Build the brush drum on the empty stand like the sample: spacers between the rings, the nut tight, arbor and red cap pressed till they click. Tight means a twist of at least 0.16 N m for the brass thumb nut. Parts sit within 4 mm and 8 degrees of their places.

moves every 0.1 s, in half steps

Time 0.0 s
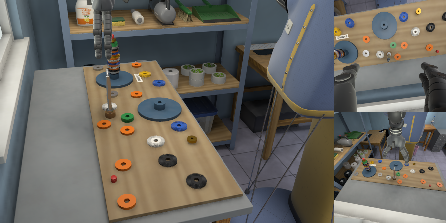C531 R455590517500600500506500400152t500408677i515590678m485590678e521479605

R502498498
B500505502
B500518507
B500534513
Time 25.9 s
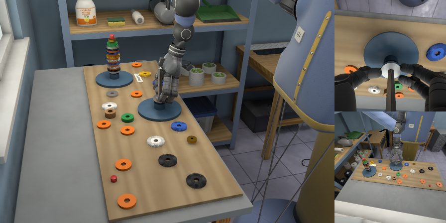C531 R500648532470595491529500404039t500469658i515531660m485531661e516511632

R502498500
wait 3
R502496498t500502499i500498499m500498499
Rt500501500i500499500m500499500
R502494498t500498500i500502500m500502500
R502490498t500497500i500503500m500503500
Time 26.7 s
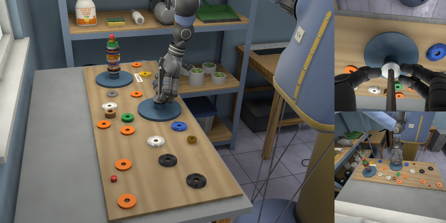C531 R500648533470595491529500404039t500469658i515531661m485531661e516511633

R502474498t500495500i500505501m500505500
R504454498t500493506i500509509m500509509e521470513
R504424498502500498500t500492509e533452516
R502400498502500494500i500504506m500505506e547436519
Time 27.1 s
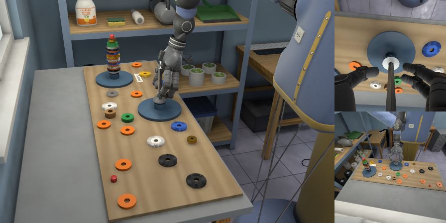C531 R500639533470595491529500404056t500461664i515540668m485540668e520504634

R500386498505500484500
R500382496509500473500
R500384494510500467500e536442494
R499388488510500465500e525444477
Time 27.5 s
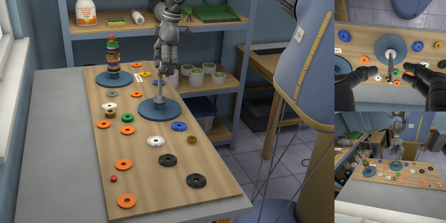C531 R500616532485599496529500404060t500458668i515541669m485541669e529490635

R510412459509500473500e503452450
R520444427507498482500e482466425
R527482400e465482408
R530506390502496496500e459494402
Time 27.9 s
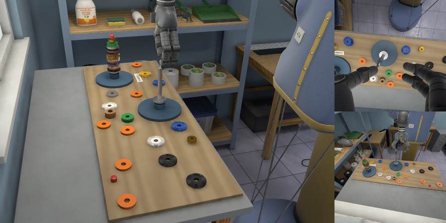C531 R504604520499600500530501405060t500458667i515541669m485541669e528482621

R532522390e457504402
R530530394500496500500e457512404
R530538396498496500500e457520404
R531544398e459526404
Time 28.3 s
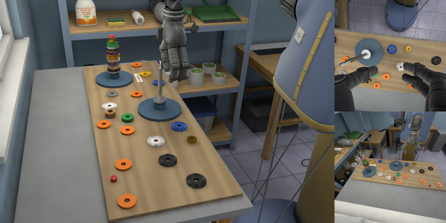C531 R510610498500600501533501405060t500458667i515541669m485541669e520482599

R531550400498496500500e459532404
R527552400e463536402
R529554400498496500500e467538400
R529554402e471540401
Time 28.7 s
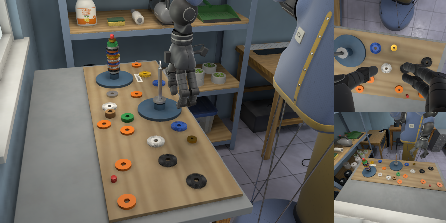C531 R516621477500600501535501406060t500458667i515541669m485541669e513489576

R527552404498496500500e475542401
R527554404e481544399
R529554402498496500500
R529554402
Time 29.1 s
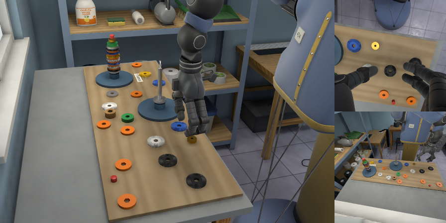C531 R522633457500600501537501407060t500458667i515541669m485541669e509497554

R527554402498496502500e495548398
R527556406e501546400
R524560417e501550410
R518564433498498500500e498554426
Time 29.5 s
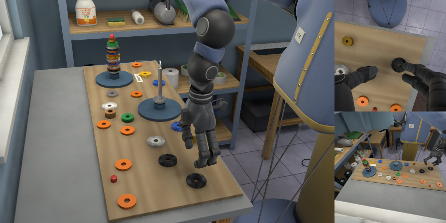C531 R528645438500600501539501408060t500458667i515541669m485541669e510506533

R512560459
R505550486
R502530498
R502512502
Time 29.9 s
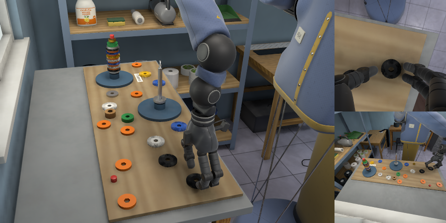C531 R529656433500600500540500408060t500458667i515541669m485541669e509514526

hold
hold
hold
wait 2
R500498502
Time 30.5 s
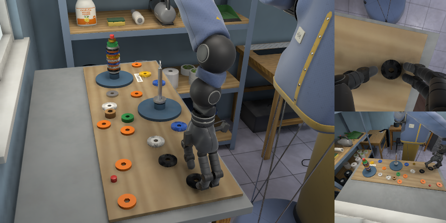C531 R529656433500600500540500408060t500458667i515541669m485541669e508515526

hold
hold
hold
R500500496
R496502492
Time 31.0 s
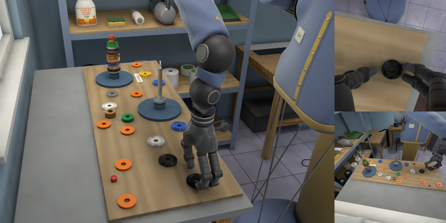C531 R529656433500600500540500408060t500458667i515541669m485541669e508515526

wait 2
R502498500
hold
R502500500t500502498i500496494m500495494
R502508500t500505493i500495493m500494493
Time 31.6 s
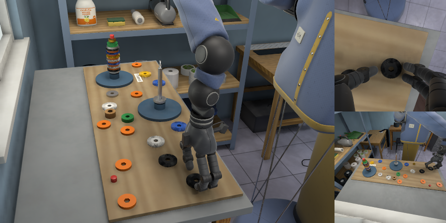C531 R528657432500600500540500408058t500459667i515539668m485540668e508515525

R502516500i500495492m500495492
R502518500i500496496m500496496
R502514498t500501498i500496498m500496498
R502508500t500501498i500501500m500495500
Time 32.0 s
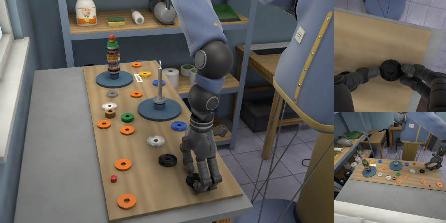C531 R528660432500600500540500408047t500464660i515534661m485533659e508518525

Rt500502498m500501501
R500504502502500500500t500503500
Rt500504500m500503502
Rt500499501
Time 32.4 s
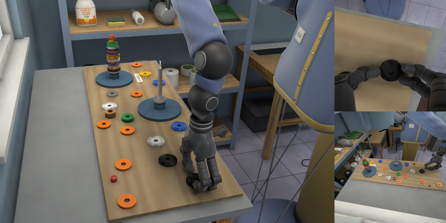C531 R528660432500600500540500408045t500466659i515535661m485532658e508518525

Rt500502499i500497499m500499501
R502500500t500504499i500495499m500497501
R502490500t500501500i500497500m500499502
R502474504t500504498i500495498m500498501
R497450522i500494498m500497500e506462528
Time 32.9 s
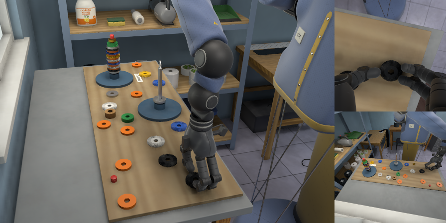C531 R528658433500600500540500408043t500466659i515534661m485530659e508517526

R490432547t500505498e503448554
R486424569500502500500t500505499i500494499m500497500e498444580
R480426583500504500500t500504499i500496499m500496500e497448594
R477428587t500501501i500498501m500498501e501450600
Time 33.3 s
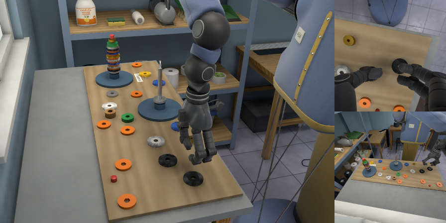C531 R524644446499600500538500408033t500472657i515528659m485526659e508505541

R479428587502502500500t500502501i500496501m500497501e505452600
R481428587502504500500t500502501i500496501m500496501e509452602
R481428587t500503501i500495501e515452601
R479428585502504498500t500504500i500495500m500495500e519454599
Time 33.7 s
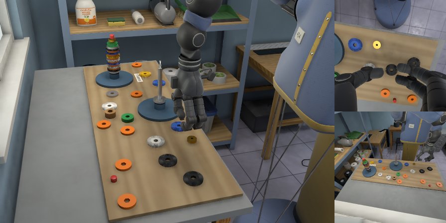C531 R519629464499600499536500407026t500474658i515524660m485522660e510494562

R479426587t500504500i500495500m500495500e523456601
R479430587502502500500t500504500i500495500m500495500e527460601
R477432589502504500500t500503500i500495500m500495500e532464602
R477438591t500503500i500495500m500495500e534470602
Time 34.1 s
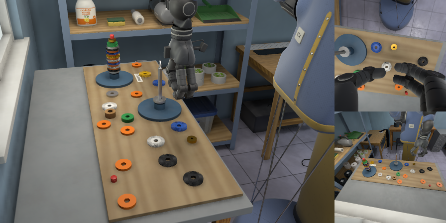C531 R514615483499600499534500406016t500478659i515518660m485517660e515485584

R475446595502504500500t500504500i500495500m500495500e534476602
R475456599t500504500i500495500m500495500e534484602
R474464604502504500500t500504500i500495500m500495500e536490602
R474474606t500504500i500495500m500495500e535500600
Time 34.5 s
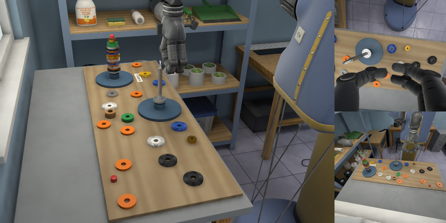C531 R508605504500600499532500405006t500483659i515512660m485511660e523481607

R474482606502502500500t500505500i500495500m500496500e537506598
R474490604502502500500t500505500m500497500e535510592
R477496595502504500500t500505500e530512580
R484504571t500505500
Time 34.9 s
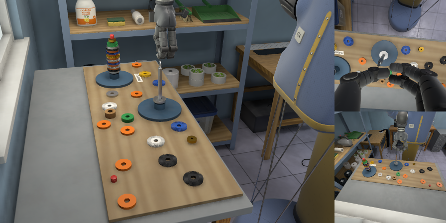C531 R502603526500600499530499405000t500488659i515507660m485507660e530482627

R490512545t500502498i500497498m500498499
R495512518t500505496i500495497m500495497
R500506504t500507495i500493496m500493496
Ri500494497
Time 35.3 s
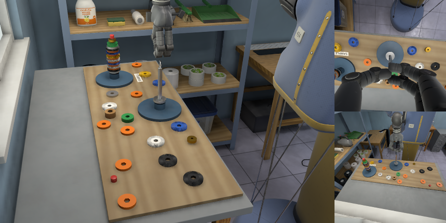C531 R500606532500600500530500405000t500492657i515504658m485504658e531485632

Rt500503499i500498499m500498499
Rt500498501i500501501m500501501
hold
hold
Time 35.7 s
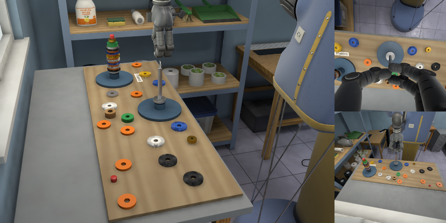C531 R500606532500600500530500404000t500491658i515505659m485505659e531484632

R502498498
hold
R504498496
hold
hold
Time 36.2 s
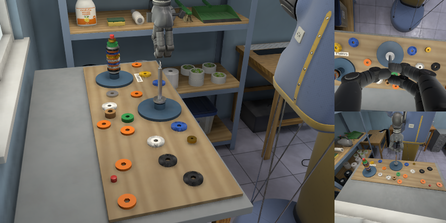C531 R500606532500600500530500404000t500491658i515505659m485505659e531484632

hold
R505486484t500498501i500503501m500503501
R512478463t500488505i500516506m500516506
R520480431500498500500t500475509i500529509m500529509e483484445
R527492402500496500500t500471508i500531508m500532508e472484419
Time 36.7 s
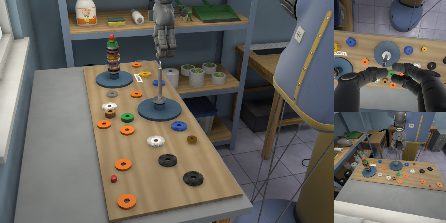C531 R502603525500600500530500405017t500479663i515519665m485519665e529482626

R528504386500496500500i500522504m500522504e463492404
R528510386500496500500e461500404
R530518388500496500500e461506402
R530526390498496500500e461514400
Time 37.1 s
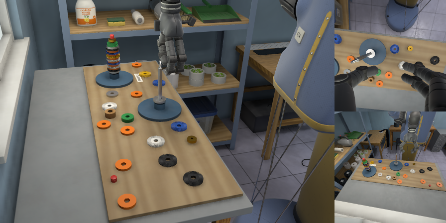C531 R508605502500600501533501406058t500459667i515540669m485540669e522480603

R530538392498496500500e461522400
R526544394498496500500e463528400
R527554398498496500500e462536398
R527558400498496500500e467540402
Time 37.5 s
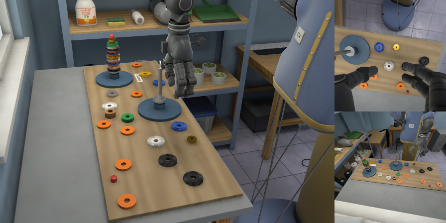C531 R514615480500600501535501406059t500459667i515540669m485540669e515485580

R525560405498496502500e469544402
R525564407498496502500e473548401
R525564407498496500500e477550401
R525566407498496500500e483552401
